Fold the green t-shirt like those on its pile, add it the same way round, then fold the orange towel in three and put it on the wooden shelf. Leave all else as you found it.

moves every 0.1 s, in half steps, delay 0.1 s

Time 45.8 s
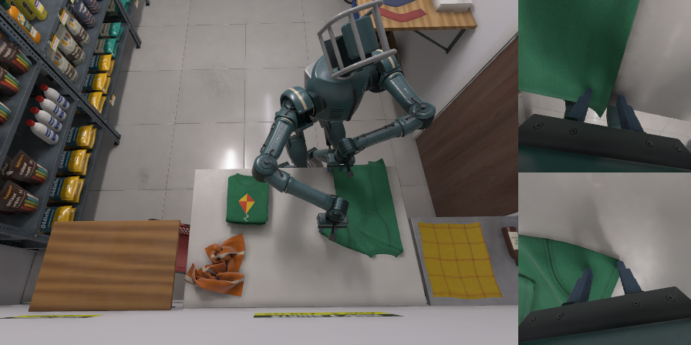C567 R568793309500598483400500501045e503730354 L584794378500600500400500500045e654723402

R499506498 L500506500
R500508500 L500506500
L500506500
hold
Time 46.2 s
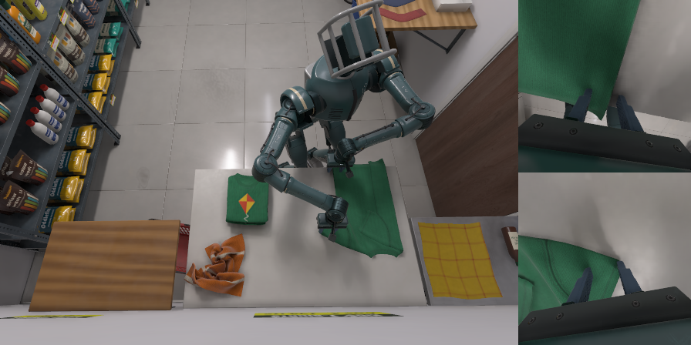C567 R568794308500598482400500501045e503730354 L584795378500600499400500500045e654724402

hold
hold
R499508498502500499497 L500506500500500500497
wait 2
R500506500500500500497 L500506500501500502497
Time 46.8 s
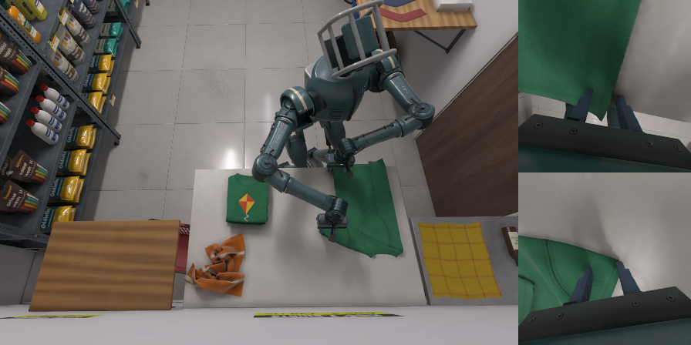C567 R568794308500599483400501501042e503731354 L584795378501600499400501500042e653724402

R500508500
R500508500500500500497 L499506498501500502497
hold
R500508500500500500497 L498506501500500500497
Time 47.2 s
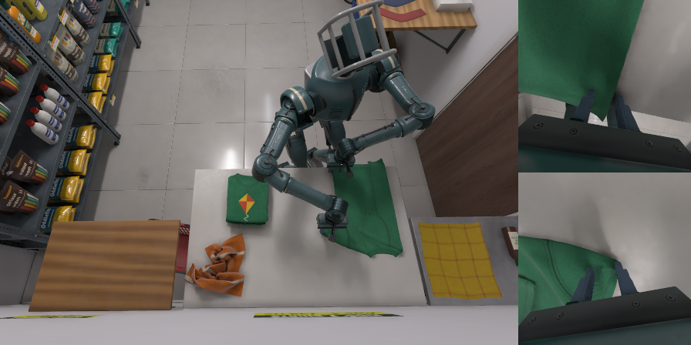C567 R568794308500598483400500501036e503731354 L584795378501600500400501500037e654724402

hold
R498508501502500499497 L497506499501500502497
hold
R500508500500500500497 L500506500501500502497
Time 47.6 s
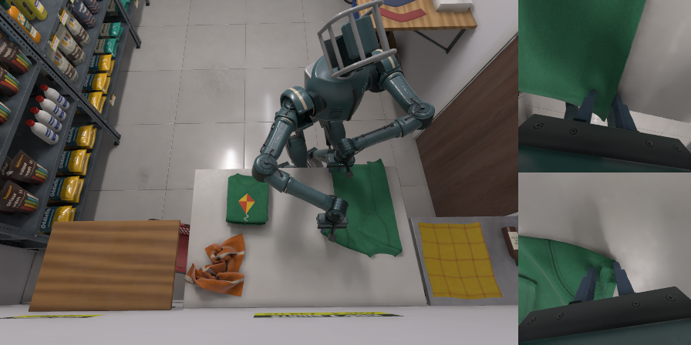C567 R568794308501598483400501501031e503731354 L584795378501600500400501500031e653724402

hold
R500508500501500502497 L500506500500500500497
hold
R498508501502500499497 L497506499501502502497
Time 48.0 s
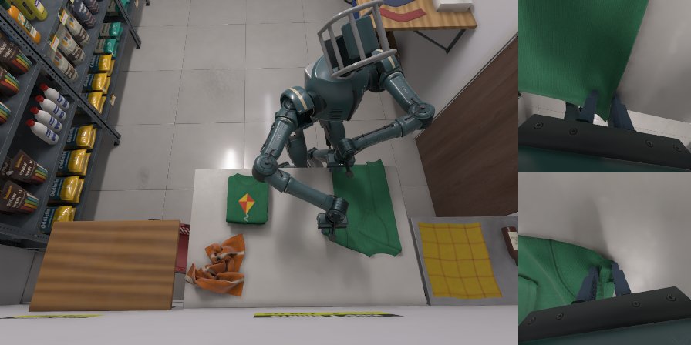C567 R568794308500598483400500501025e503731354 L584795378501600499400501500026e653724402

hold
R500510500500500500497 L500506500501500502497
hold
R498508501500500500497 L500506500500500500497
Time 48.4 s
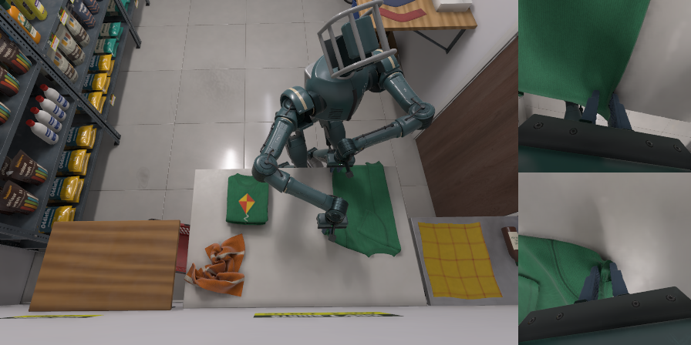C567 R568794308500598482400501501020e503731354 L584795378501600500400501501021e654724402

hold
R499508498503500501497 L497506499500500500497
hold
R500508500500500500497 L500506500501500502497
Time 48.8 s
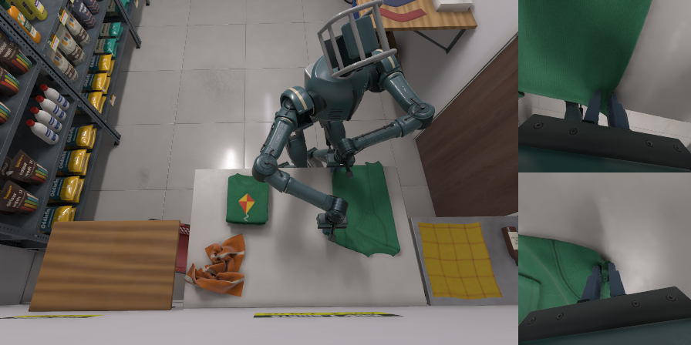C567 R568794308500599483400500501014e503731354 L584795378501600499400501501016e653724402

hold
R498510501500500500497 L500506500501500502497
hold
R498508501503500501497 L499506498500500500497
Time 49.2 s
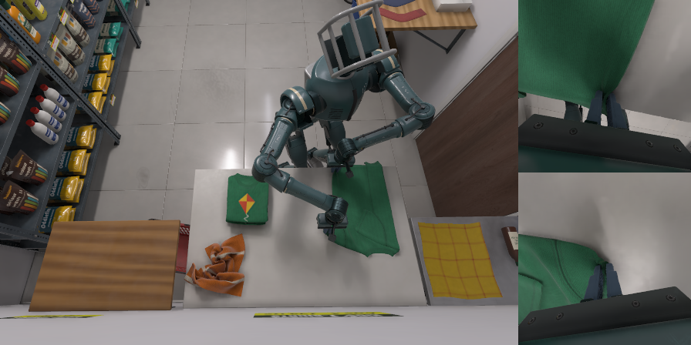C567 R568794308501598482400501501008e503731354 L584795378500600500400500501011e654724402

hold
R500510500500500500500 L500506500500500500497
hold
hold
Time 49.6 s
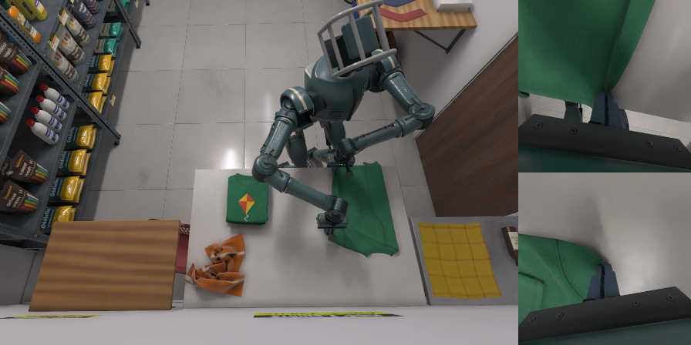C567 R568794308500598483400501501003e503731354 L584795378501600499400501500003e654724402

hold
R500508500
L500506500500500500507
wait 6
L500508500
hold
hold
L500508500503500501490
hold
L500508500500500500500
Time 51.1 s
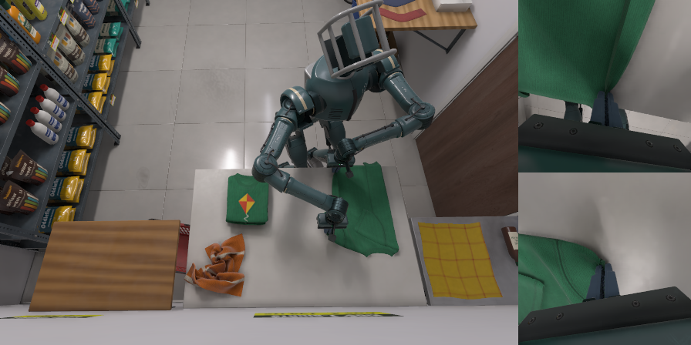C567 R568794308500598483400501501003e503731354 L584795378501600500400501500003e654724402

L500506500
R500502500 L500504500
R503492501501500502500 L500500500501500502500
R509478500 L503494501500500504500
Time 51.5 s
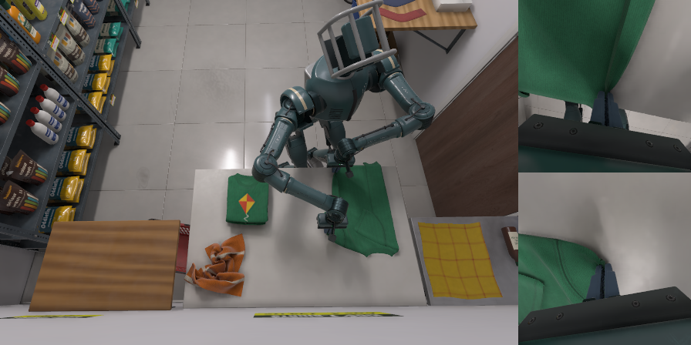C567 R568794308500599483400500501003e503731354 L584795378501600499400501500003e654724402

R513466499499500503500 L504490500501500506500
R518458499500500504500 L506486499501500506500
R520458498500500504500 L506484499501502506500
R522462499500500504500 L507484501501502506500
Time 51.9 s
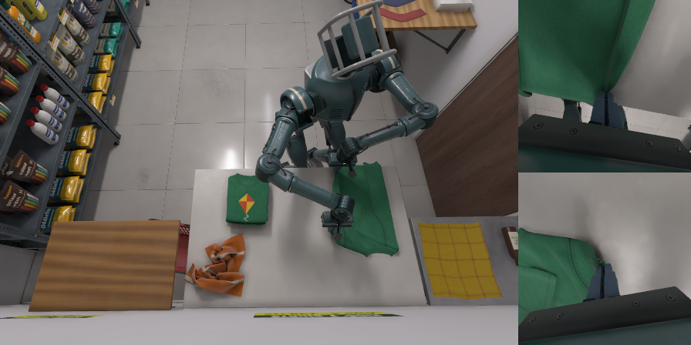C567 R571786308498599483400498501003e506728353 L585792378496600500400496500003e657724403

R526466501500500504500 L509486500501500506500
R530470499499500507500 L512490500501500506500
R533474497499500507500 L513490499499500507500
R538476499499500507500 L513490499500500509500
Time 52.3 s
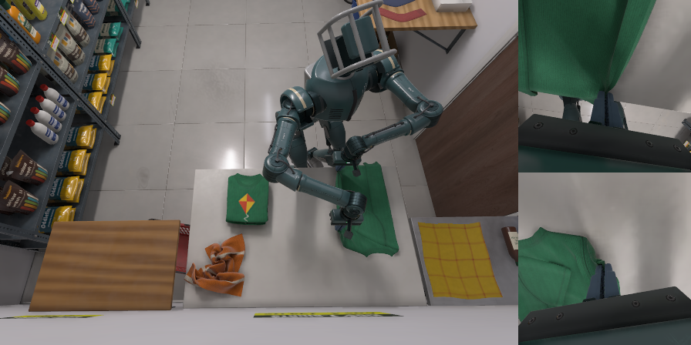C567 R577779308493598483400493501003e513724351 L587789378491600501400491501003e661724404

R541478500499500510500 L516492500501500511500
R544482500499500510500 L518494499501500511500
R547486498498500508500 L518494499499500510500
R547490498498500508500 L516496500499500510500
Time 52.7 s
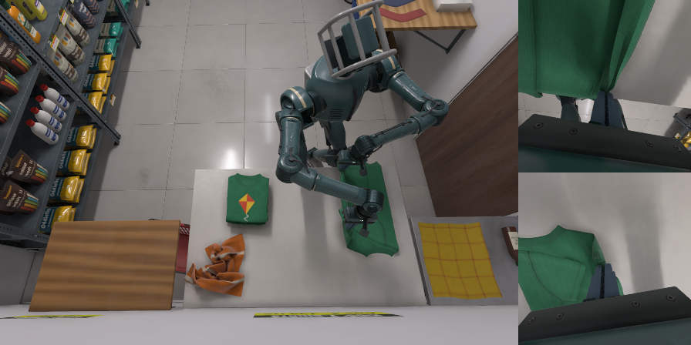C567 R587774308487597482401487501003e524721349 L591787378484599501401484501003e668725406

R546496499499500510500 L516498500501500511500
R546502499499500510500e563492501 L516500500501500511500
R546508499499498510500 L518502499500500512500
R546512499499498510500 L518504499500500512500
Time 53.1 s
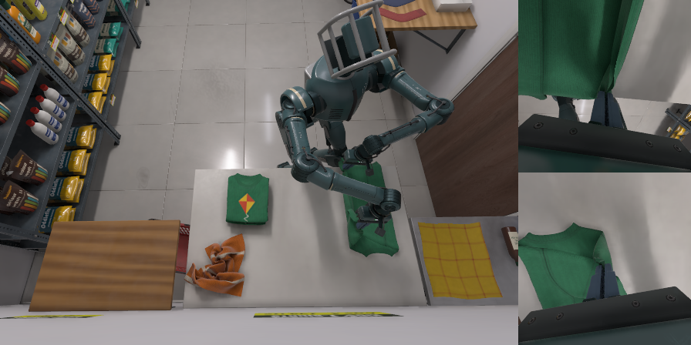C567 R597773308480596481402479501003e538719349 L595787378476597501403476501003e675728409

R546518499499500510500 L516506500500500512500
R543520499499500510500 L516506500501500511500
R541522500499500510500 L516506500501500511500
R538524499499500510500 L513506499500500512500
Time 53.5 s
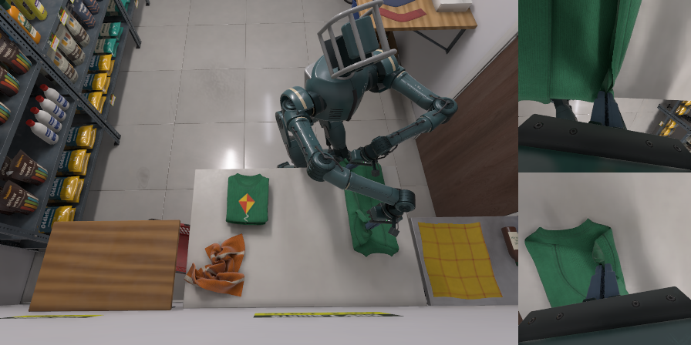C567 R607777308472594480404472501003e553722350 L598788378468595501405468501003e682732413

R532526500499498510500 L512506500500500512500
R530530499500498512500 L512508500501500511500e520512514
R528536500500500512500 L510510501501500511500
R523536501499500510500 L509510500500500509500
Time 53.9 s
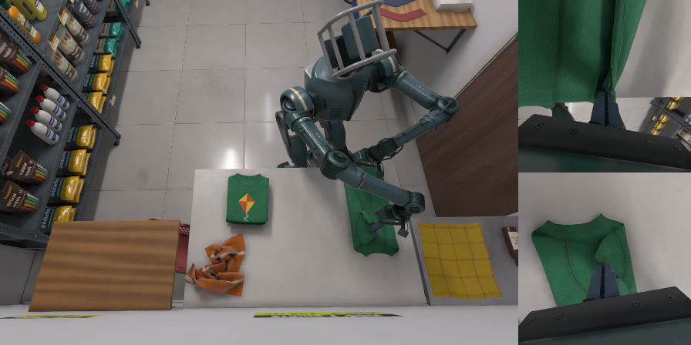C567 R614783308464591480407464500003e566727354 L601789378460592501408460501003e687735416

R518532499499500507500 L506510499499500507500
R512526500499500507500 L504508500500500504500
R507520501 L503506501500500504500
hold
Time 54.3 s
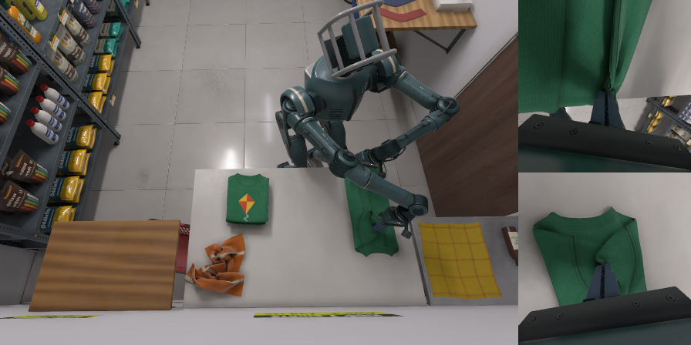C567 R618790308459589480409458501003e576733358 L602792378455589501411455501003e690738419

R502502499
hold
hold
hold
hold
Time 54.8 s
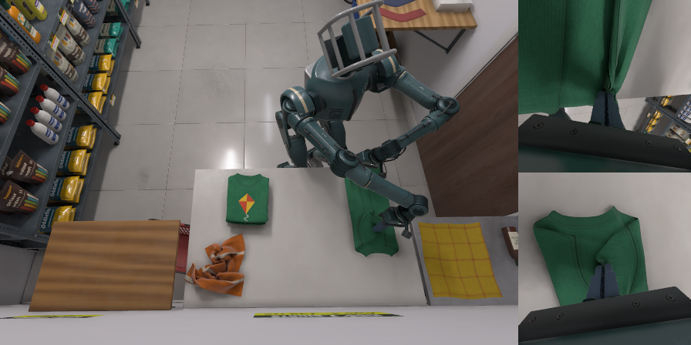C567 R618791308459589479409458501003e577734359 L602792378454589501411454501003e690739419

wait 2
R503498501501500502531 L503498501500500500532
R504496500 L507498501
R507496501 L509498500
R507496501 L507496501
